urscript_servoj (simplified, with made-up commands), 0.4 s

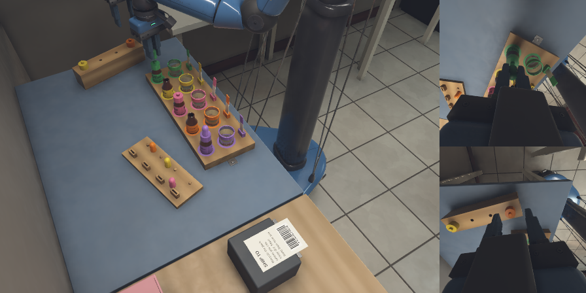R joints 4 8 100 0 -109 69, 481 -240 145, 0 0 -100, -95 -30 0, 46. L joints -37 14 90 0 -104 -29, 434 -49 131, 0 0 -100, -91 -41 0, 16. Torso joints 833. Base. Camera 555 880 792, -22 -60 -77, -94 34 0
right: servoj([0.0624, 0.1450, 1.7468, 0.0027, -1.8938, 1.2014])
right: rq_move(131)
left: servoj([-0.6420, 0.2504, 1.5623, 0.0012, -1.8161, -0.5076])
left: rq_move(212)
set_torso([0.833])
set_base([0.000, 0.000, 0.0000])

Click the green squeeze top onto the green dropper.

left: servoj([-0.6429, 0.2470, 1.5150, 0.0010, -1.7659, -0.5068])
left: rq_move(255)
set_base([0.000, 0.000, -0.0001])
